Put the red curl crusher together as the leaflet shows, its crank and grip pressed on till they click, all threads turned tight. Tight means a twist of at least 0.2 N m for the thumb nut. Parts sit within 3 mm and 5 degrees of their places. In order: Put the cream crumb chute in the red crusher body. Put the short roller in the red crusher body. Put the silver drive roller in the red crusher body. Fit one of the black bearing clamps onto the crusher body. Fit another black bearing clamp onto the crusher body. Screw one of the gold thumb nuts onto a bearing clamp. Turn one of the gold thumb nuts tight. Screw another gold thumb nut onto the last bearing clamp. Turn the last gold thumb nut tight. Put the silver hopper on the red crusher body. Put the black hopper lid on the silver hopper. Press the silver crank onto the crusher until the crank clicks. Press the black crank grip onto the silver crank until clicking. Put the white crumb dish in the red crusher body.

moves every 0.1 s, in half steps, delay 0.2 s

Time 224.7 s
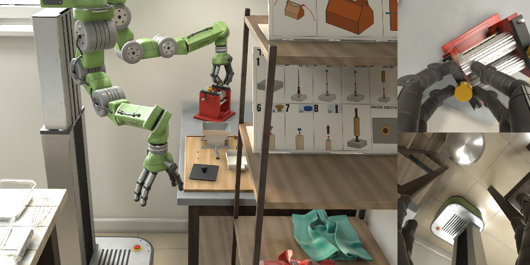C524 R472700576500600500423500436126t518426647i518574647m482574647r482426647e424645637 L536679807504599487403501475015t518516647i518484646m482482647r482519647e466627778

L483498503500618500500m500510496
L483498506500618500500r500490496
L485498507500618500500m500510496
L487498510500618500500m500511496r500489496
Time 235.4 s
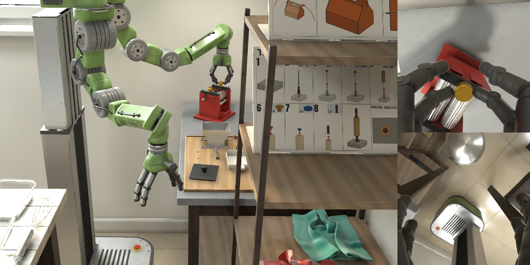C524 R472700576500600500423500436126t518426647i518574647m482574647r482426647e424645637 L535679815500599515600501492037t518527646i518473647m482478644r482521644e469642775

L483500495500382500500
L483500492500378500500
L486498489500378500500
L488498486500378500500
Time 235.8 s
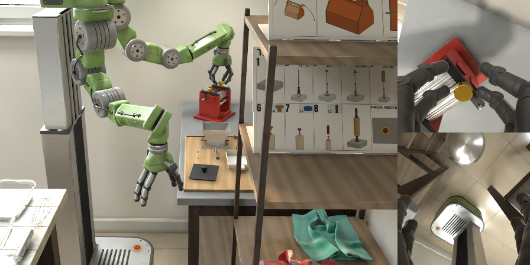C524 R472700576500600500423500436126t518426647i518574647m482574647r482426647e425645637 L533680814491599512584501553037t518527646i518473647m482473647r482526646e471636775

L491498486500378500500e504464510
L493498485500378500500
L498498484500378500500
L503500483499378499500
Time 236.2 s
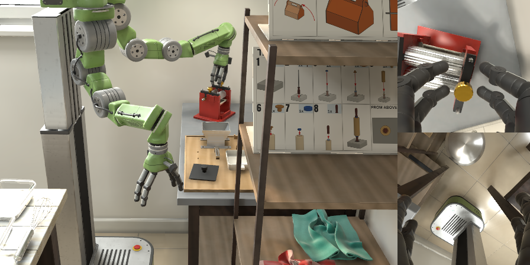C524 R472700576500600500423500436126t518426647i518574647m482574647r482426647e424645637 L531680811486599501514501599037t518527646i518473647m482473647r482526646e471629777

L505498486499378499500
L507498487500378500500
L510498490500378500500e489488503
Re501502499 L511498491500378500500e487494502
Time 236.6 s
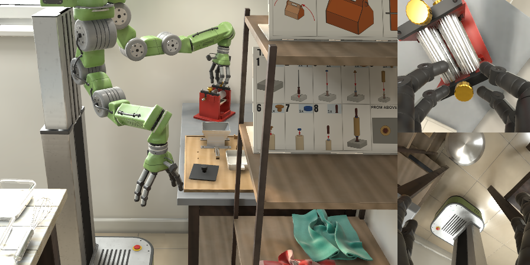C524 R472700576500600500423500436126t518426647i518574647m482574647r482426647e424645637 L532680808490599490433501575037t518527646i518473647m482473647r482527646e470622778

Re501504499 L513498496499378499500e484496499
L513498498499378499500e484508496
L511498503500378500500e484512493
L511498505500378500500
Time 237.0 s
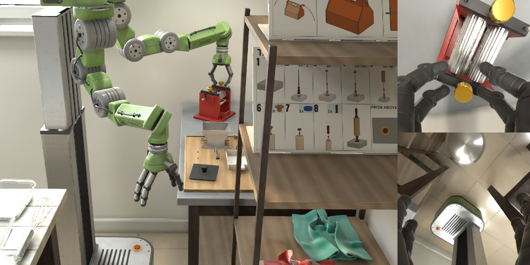C524 R472700576500600500423500436126t518426647i518574647m482574647r482426647e425646637 L535679807501599486400501497037t518527646i518473647m482473647r482527646e466622778

L510496510500380500500
L509500511500378500500
L506498514500378500500e491510489
L503498514501386499500t500498500i500503500m500503500r500498500e494514489
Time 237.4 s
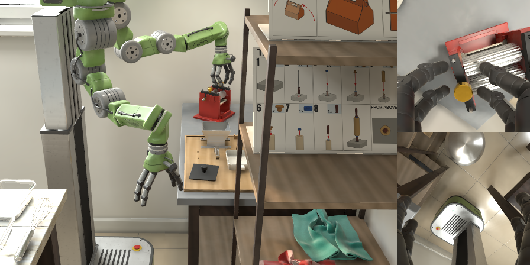C524 R472700576500600500423500436126t518426647i518574647m482574647r482426647e425646637 L538679808511599492437500422037t518527646i518473647m482473647r482527646e463622776

L500498508501426499500t500492500i500508500m500509500r500492500
Lt500497499i500505499m500505499r500495499
L497500500500496500500t500484495i500523492m500523491r500477492
Lt500497500i500503500m500504500r500497500
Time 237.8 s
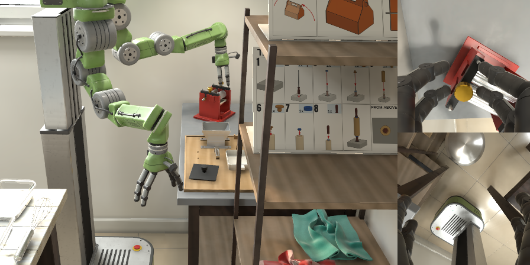C524 R472700576500600500423500436126t518426647i518574647m482574647r482426647e425646636 L539679811514599501498501400028t518522646i518478647m482478647r482522646e462624774

Lt500499502i500501502m500498501r500503501
Lt500499500i500503500m500509498r500492498
Lt500482491i500526486m500529485r500470486
L499500499t500471482i500540472m500544471r500456472
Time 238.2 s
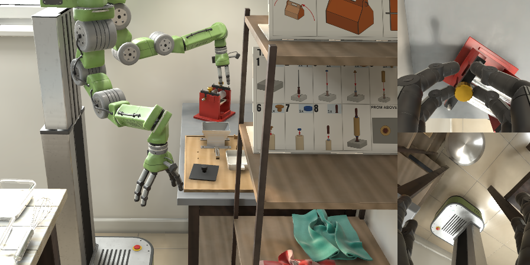C524 R472700576500600500423500436126t518426647i518574647m482574647r482426647e425646636 L539679811514599501498501400016t518517646i518485646m482481646r482520646e462623774

Lt500479488i500529480m500541474r500459474
L497498497500508500500t500488493i500518489m500534481r500466481
L496498493500548500500t500494497i500509496m500526488r500475489
L493498487500592500500t500501500i500500501m500517494r500484494
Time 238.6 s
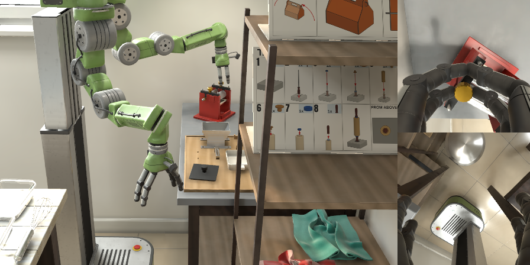C524 R472700576500600500423500436126t518426647i518574647m482574647r482426647e425646636 L539680811514599501498501400000t518508642i518498639m482483645r482517645e462624774

L491498486500616500500t500507502i500491504m500507498r500493498
L488498486500622500500t500510503i500486505m500502499r500498500
L486500489500622500500t500502501i500497501m500512496r500489497
L483500492500622500500t500483492i500522487m500532484r500469484
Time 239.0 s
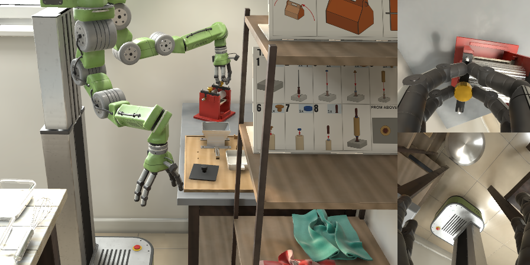C524 R472700576500600500423500436126t518426647i518574647m482574647r482426647e425646636 L538679808512599492438501421003t518513643i518493643m482482646r482519646e464624776

L483500495499622501500t500469481i500539470m500547467r500454468
L482498499499622501500t500475483i500533473m500548464r500453465
L482498502500622500500t500482489i500523484m500542473r500459474
L483498506500622500500t500489494i500515491m500535481r500466482
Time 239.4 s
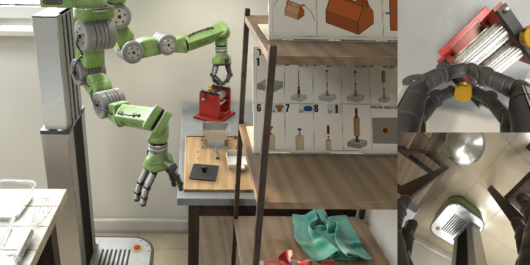C524 R472700576500600500423500436126t518426647i518574647m482574647r482426647e425646636 L535680807501599486400501497000t518508641i518499639m482483645r482517645e467624778

L485498507500622500500t500495497i500507496m500527487r500474488
L487498510500622500500t500502500i500499501m500518493r500483493
L490498513500622500500t500508503i500489505m500508498r500492498
L492498514500622500500t500512504i500484506m500502500r500498500
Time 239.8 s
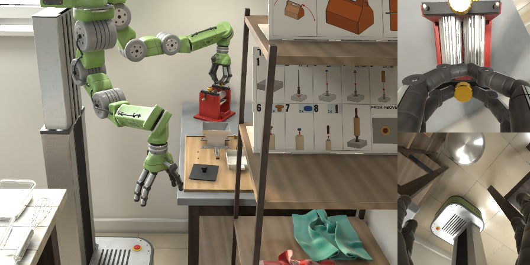C524 R472700576500600500423500436126t518426647i518574647m482574647r482426647e425646636 L532680808490599490433501574000t518509641i518498639m482483645r482517645e470625778

L496500516500622500500t500503501i500496502m500512496r500489496
L499500516500622500500t500483492i500522487m500532483r500469484
L503500514500622500500t500468481i500540470m500547467r500454468
L504500513501622499500t500474483i500534473m500548464r500453465
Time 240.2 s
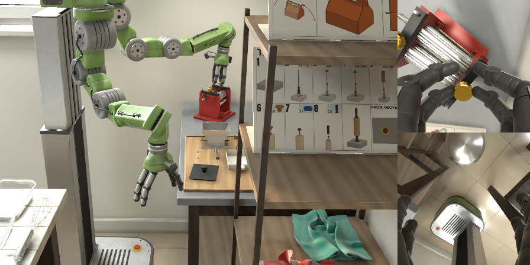C524 R472700576500600500423500436126t518426647i518574647m482574647r482426647e425646636 L531680811486599501513501599011t518516644i518489643m482482646r482518646e472631777

L509498511501624499500t500483490i500522485m500542473r500459474
L510498507500622500500t500490494i500514492m500535481r500466481
L511498505500622500500t500496498i500506498m500527488r500474488
L511498503500616500500t500502501i500498502m500518493r500483493
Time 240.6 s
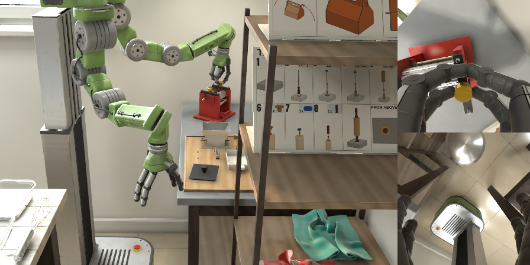C524 R472700576500600500423500436126t518426647i518574647m482574647r482426647e425646636 L533680814492599511584501554000t518508640i518499638m482483645r482517645e471639775

L506498503501576499500t500509503i500489505m500509497r500493498
Lt500512504i500484506m500502499r500499500
L499498510500506500500t500503501i500495502m500511496r500491497
Lt500483492i500522487m500532484r500470484
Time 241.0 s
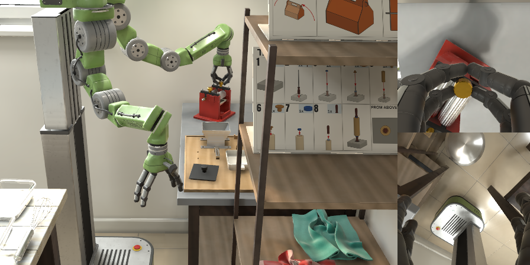C524 R471701575500600500423500436126t518426647i518574647m482574647r482426647e425646636 L535680814500599514600501492006t518515643i518492642m482482646r482517645e469643774

Lt500468481i500540470m500547467r500455468
Lt500473483i500534473m500548465r500454466
Lt500481489i500524483m500545470r500458471
Lt500488493i500517490m500538478r500464479
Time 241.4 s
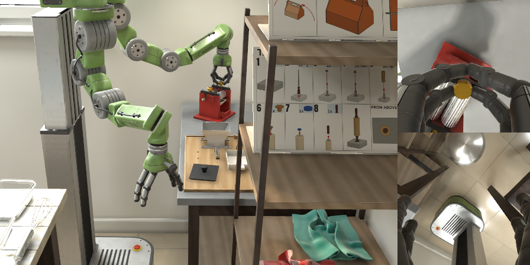C524 R472700575500600500423500436126t518426647i518574647m482574647r482426647e425646636 L535680814500599514600501490000t518508640i518499637m482483645r482516645e469643774

Lt500494497i500509496m500530485r500472486
Lt500501500i500501500m500522491r500481492
Lt500507503i500492504m500512496r500490497
Lt500513504i500483507m500502499r500499500
Lt500504502i500493503m500511496r500490497
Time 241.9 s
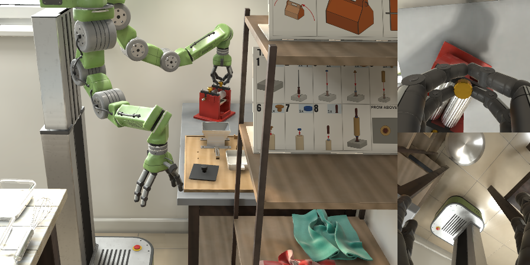C524 R472700575500600500423500436126t518426647i518574647m482574647r482426647e425646636 L535680814500599514600501490000t518511641i518496639m482482646r482517645e469643774

Lt500484493i500519489m500532484r500470485
Lt500468481i500540470m500547467r500455468
Lt500473483i500534473m500548465r500454466
Lt500482489i500524483m500545470r500457471
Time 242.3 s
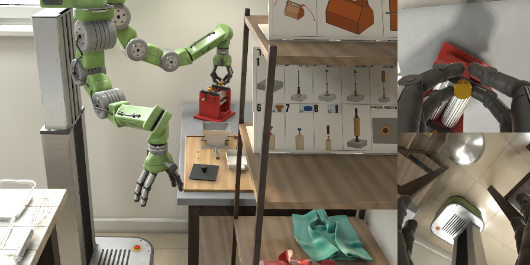C524 R472700575500600500423500436126t518426647i518574647m482574647r482426647e425646636 L535680814500599514600501490000t518508640i518498638m482483645r482516645e469643774

Lt500488493i500517490m500538478r500464479
Lt500494497i500509496m500530485r500472486
Lt500501500i500501501m500522491r500480492
Lt500507502i500492504m500512496r500490496
Lt500512504i500485506m500504499r500498499
Li500485506m500503499r500499500
Lt500510503i500485504m500498500r500503500
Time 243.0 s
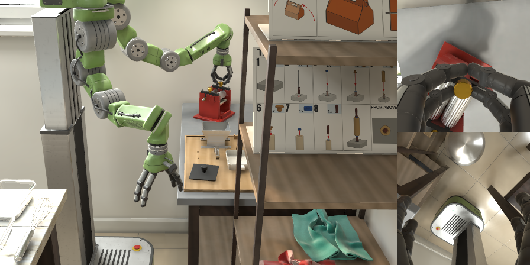C524 R472700575500600500423500436126t518426647i518574647m482574647r482426647e425646636 L535679814500599514600501490003t518513642i518494641m482482646r482517645e469643775

Lt500509502i500486503m500493501r500508501
Li500489502m500492501r500508501
Li500494501
L496498499500498500500i500498500m500497500
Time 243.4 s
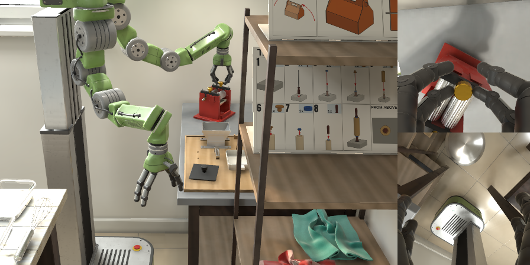C524 R472700576500600500423500436126t518426647i518574647m482574647r482426647e425646637 L535680815500599514600501491035t518527646i518475647m482477647r482523646e469642775

L491498497500464500500r500501500
L486498497500418500500t500499501
L484498496500388500500
L484498493500380500500t500499500
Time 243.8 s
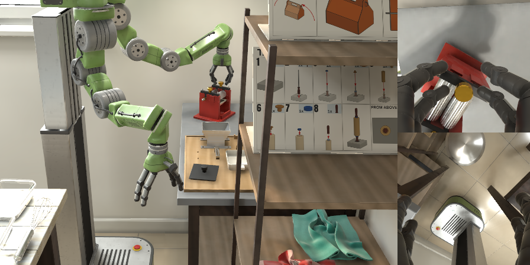C524 R472700576500600500423500436126t518426647i518574647m482574647r482426647e425646637 L534680815498599514600501508040t518529646i518472647m482473647r482527647e470641775

L487498490500380500500i500501500
L489498489500380500500t500498500i500502500m500502500r500498500
L490498490500412500500t500492500i500507500m500507500r500493500
L494498494500460500500t500491500i500509500m500509500r500491500
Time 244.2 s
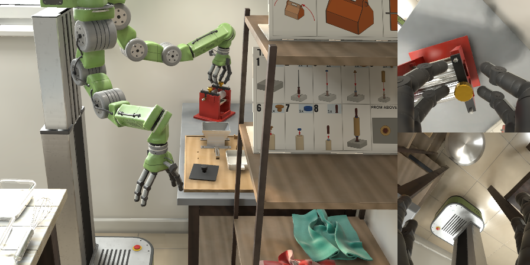C524 R472700576500600500423500436126t518426647i518574647m482574647r482426647e425646636 L532680813488599508561501580039t518527647i518472647m482473647r482527647e471633776

Lt500488496i500519494m500518494r500482494
L499498499500500500500t500498500i500503500m500502500r500498500
Lt500499500i500502500m500504499r500496499
Lt500487495i500518492m500524490r500476490
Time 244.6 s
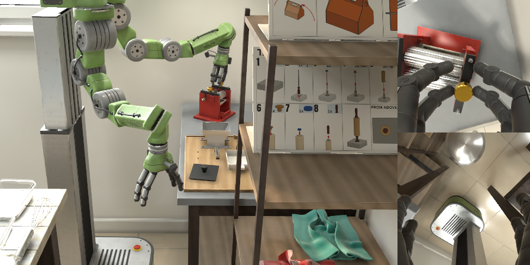C524 R472700576500600500423500436126t518426647i518574647m482574647r482426647e425646636 L531680812486599504536501593013t518515645i518486644m482482646r482519646e471631776

Lt500473485i500537477m500541476r500459476
L497498500500502500500t500474484i500536475m500544471r500456471
L500498503500534500500t500487493i500519489m500536480r500464480
L503498508500580500500t500494497i500509495m500527487r500472487
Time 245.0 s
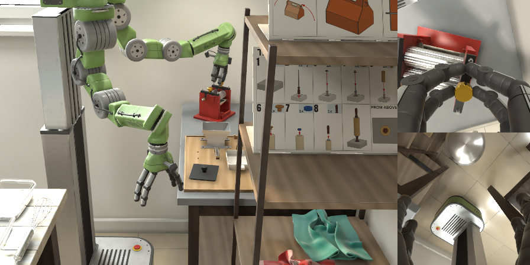C524 R472700576500600500423500436126t518426647i518574647m482574647r482426647e425646636 L531680812486599504536501593000t518507642i518497640m482483646r482518646e471631776

L507498510500610500500t500500499i500501500m500518493r500481493
L510498510501620499500t500507502i500491503m500509497r500491497
L510498510501624499500t500510503i500487505m500503499r500496499
L507498510500622500500t500506502i500491503m500506498r500494498
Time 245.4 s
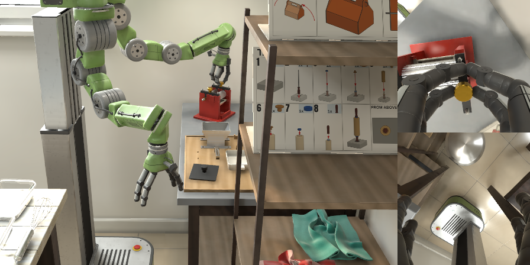C524 R472700576500600500423500436126t518426647i518574647m482574647r482426647e424646636 L533680814491599510580501559000t518509642i518496641m482483646r482518646e471637775

L504498510500588500500t500488495i500515492m500526488r500475488
L502500507500542500500t500473485i500536476m500543473r500458473
Lt500471481i500538470m500549463r500451463
Lt500480487i500526481m500545469r500455469
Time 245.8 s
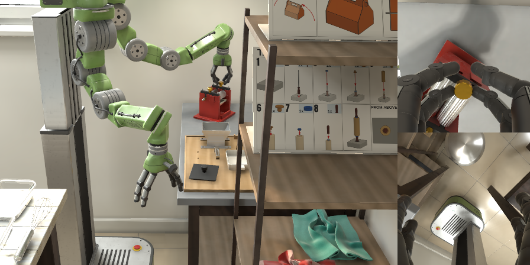C524 R472700576500600500423500436126t518426647i518574647m482574647r482426647e425646636 L535680815500599514600501493000t518508642i518496640m482483646r482518646e469642774

Lt500487492i500518489m500538478r500461477
L497498503t500493496i500510495m500530485r500469485
Lt500500499i500501500m500522491r500478491
Lt500506502i500492504m500512496r500487496
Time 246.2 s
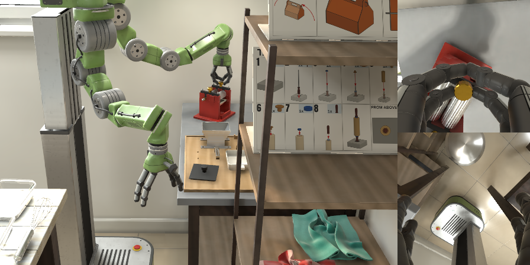C524 R472700576500600500423500436126t518426647i518574647m482574647r482426647e425646636 L535680815500599514600501491000t518508641i518498639m482483646r482518646e469642775

Lt500511504i500484506m500503499r500496499
Lt500508503i500488505m500506498r500493498
Lt500489495i500514492m500528487r500472487
Lt500472484i500537475m500544472r500456471
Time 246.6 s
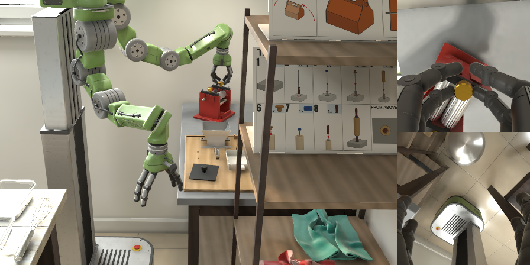C524 R472700576500600500423500436126t518426647i518574647m482574647r482426647e425646636 L535679815500599514600501491016t518518645i518485644m482481646r482519646e469642775

Lt500470481i500539470m500549464r500451463
Lt500481488i500525482m500546468r500454468
Lt500487492i500517489m500539476r500461476
Lt500494496i500509495m500531484r500468484
Lt500500499i500501500m500523490r500477490
Lt500506502i500492504m500514495r500486495
Lt500512505i500483507m500503499r500496499
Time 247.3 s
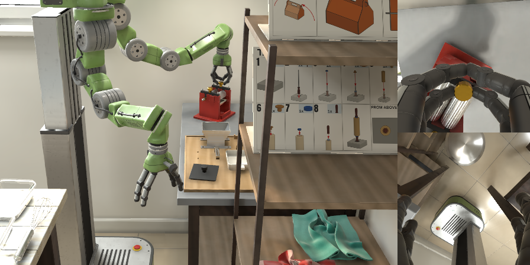C524 R472700576500600500423500436126t518426647i518574647m482574647r482426647e425646636 L535680815500599514600501491000t518508640i518498638m482483646r482518646e469642775

hold
Lt500492497i500510495m500523490r500476490
Lt500485494i500519491m500526488r500473488
Lt500495498i500507497m500515494r500485494
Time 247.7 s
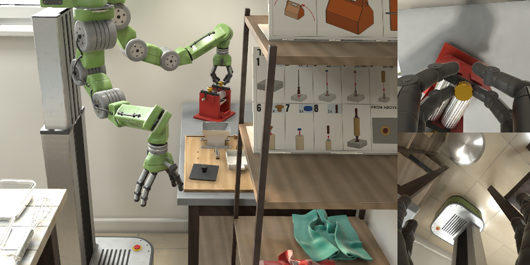C524 R472700576500600500423500436126t518426647i518574647m482574647r482426647e425646636 L535680815500599514600501491020t518519645i518483645m482482646r482519646e469642775

Lt500514504i500483506m500499499r500501499
Lt500520506i500475508m500491501r500509501
Li500480505m500490501r500509501
Lr500508501
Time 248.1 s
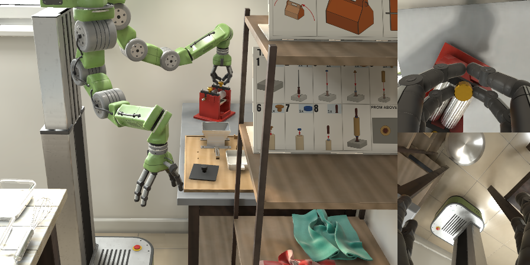C524 R472700576500600500423500436126t518426647i518574647m482574647r482426647e425646636 L535680815500599514600501491015t518518644i518487643m482481646r482520646e469642775

Lt500501500m500497500r500503500
Li500499500
L496498499500482500500
L490498499500438500500i500501500
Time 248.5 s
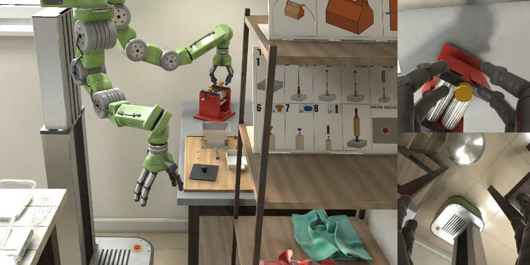C524 R472700576500600500423500436126t518426647i518574647m482574647r482426647e425646636 L535680815500599514600501491040t518528647i518472647m482473647r482528647e469642775

L484498496500398500500e509480503
L484498493501382499500t500499500e513478507
L486498492501380499500i500501500
L489498489500380500500
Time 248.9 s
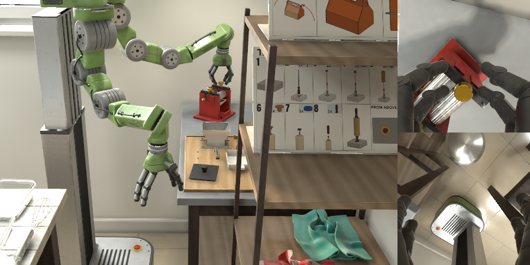C524 R472700576500600500423500436126t518426647i518574647m482574647r482426647e425646637 L533680815493599512592501540039t518528647i518472647m482473646r482527647e470638775

L489498489499396501500t500496500i500504500m500504500r500495500
L493496493500440500500t500490500i500510500m500510500r500490500
Lt500497499i500505499m500504499r500495499
L497500500500498500500t500485495i500522492m500521493r500479492
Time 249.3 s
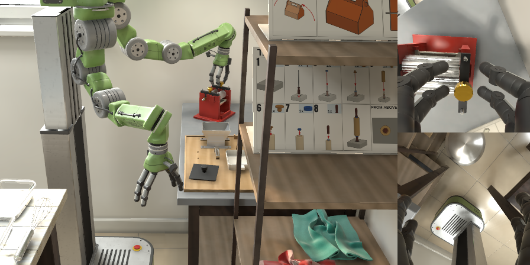C524 R472700576500600500423500436126t518426647i518574647m482574647r482426647e425646637 L531680812486599505538501592034t518525647i518475647m482475646r482525647e471632776

Lt500497500i500503500m500503500r500496500
Li500500502m500497501r500502501
Lt500496499i500506499m500513496r500487496
Lt500480490i500528484m500533483r500467483
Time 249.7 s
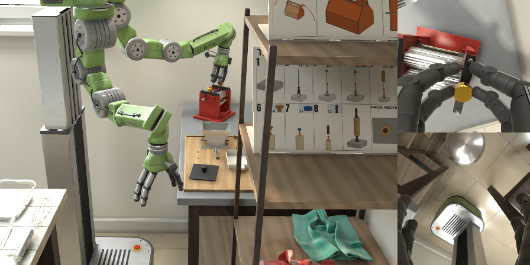C524 R472700576500600500423500436126t518426647i518574647m482574647r482426647e425646637 L531680812486599504536501593011t518515645i518487644m482480646r482519646e471632776

Lt500473484i500538474m500543474r500457473
Lt500484490i500524484m500538478r500462477
L499496501500518500500t500491495i500513492m500530485r500470485
L503496506500562500500t500498498i500504498m500521491r500479491
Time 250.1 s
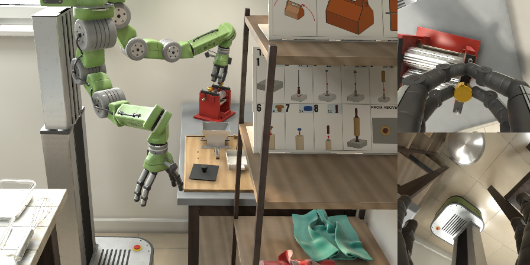C524 R472700576500600500423500436126t518426647i518574647m482574647r482426647e425646637 L531680812486599504536501593000t518507642i518498640m482482645r482517645e471632776

L506498508500600500500t500505501i500495502m500511496r500489496
L507498510500618500500t500511503i500486505m500502499r500498499
L509498508500622500500m500502500r500498499
L509498508500620500500t500495498i500506497m500518493r500483493
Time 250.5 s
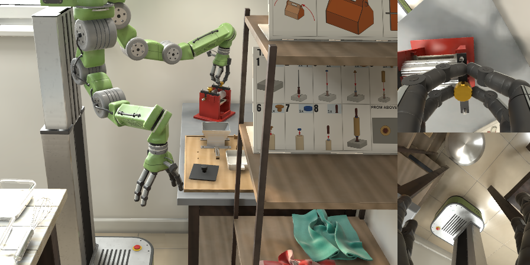C524 R472700576500600500423500436126t518426647i518574647m482574647r482426647e424646637 L533680814490599510575501566000t518511643i518495641m482482646r482517646e471637775

L509500503499604499500t500477489i500530482m500537480r500463480
L503500503501560499500t500468480i500542468m500549465r500452465
Lt500478486i500529478m500546468r500453467
L497498500500504500500t500485490i500520486m500539476r500460475
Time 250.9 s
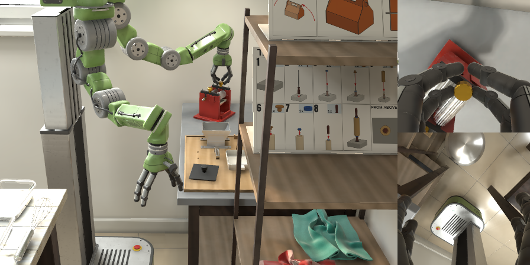C524 R472700576500600500423500436126t518426647i518574647m482574647r482426647e424646637 L535680815500599514600501495000t518508641i518498639m482483645r482517645e469642775

Lt500491495i500512493m500531484r500467483
Lt500498498i500504498m500523490r500475489
Lt500504501i500495502m500514495r500485494
Lt500510504i500486506m500504499r500494499
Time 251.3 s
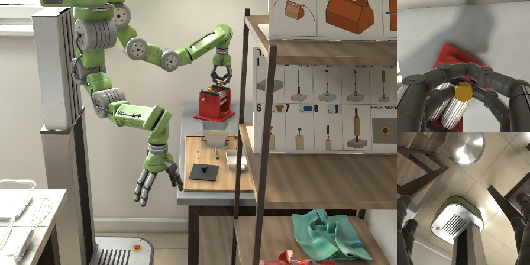C524 R472700576500600500423500436126t518426647i518574647m482574647r482426647e425646637 L535680815500599514600501492000t518508641i518498639m482483645r482518645e469642775

Lt500511504i500484506m500501500r500497499
Lt500495498i500505497m500519492r500479491
L499500499t500476487i500531481m500538478r500461477
Lt500468480i500541468m500548465r500451464
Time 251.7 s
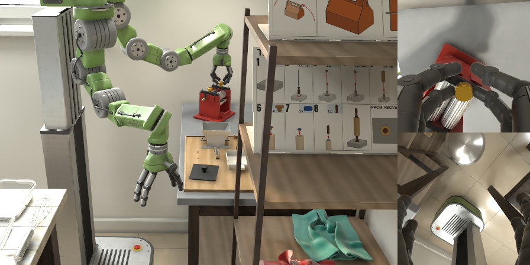C524 R472700576500600500423500436126t518426647i518574647m482574647r482426647e425646637 L535680815500599514600501492017t518518645i518485644m482482646r482519646e469642775

Lt500480487i500528479m500546468r500453467
Lt500486492i500519488m500539476r500460476
Lt500492496i500511494m500532483r500467483
Lt500499499i500503499m500524489r500476489
Lt500505502i500494504m500514495r500485495
Lt500511503i500486506m500505498r500494498
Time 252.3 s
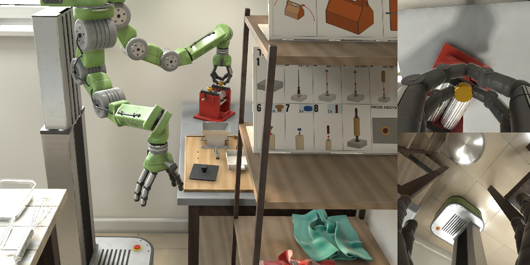C524 R472700576500600500423500436126t518426647i518574647m482574647r482426647e425646637 L535680815500599514600501492000t518508641i518498638m482483645r482517645e469642775

Lt500510504i500485506m500504499r500495499
Lt500511503i500485504m500499500r500501500
Lt500511503i500485503m500493501r500507501
Lt500509502i500488502m500492501r500508501
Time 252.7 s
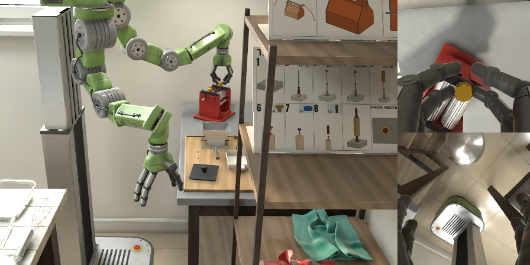C524 R472700576500600500423500436126t518426647i518574647m482574647r482426647e425646637 L535680815500599514600501491019t518519644i518484644m482481646r482519646e469642775

Lt500505501m500493501r500507500
Lt500501500i500497500
Lm500499500r500501500
Lt500499500i500501500
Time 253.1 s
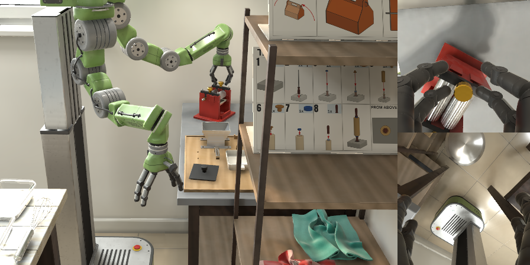C524 R472700576500600500423500436126t518426647i518574647m482574647r482426647e425646637 L535680815500599514600501491042t518529647i518471647m482474647r482526647e469642775

Lt500499500
hold
Lt500499500
L494498500500472500500t500499500i500501500
L487498499500428500500
L484498496500398500500
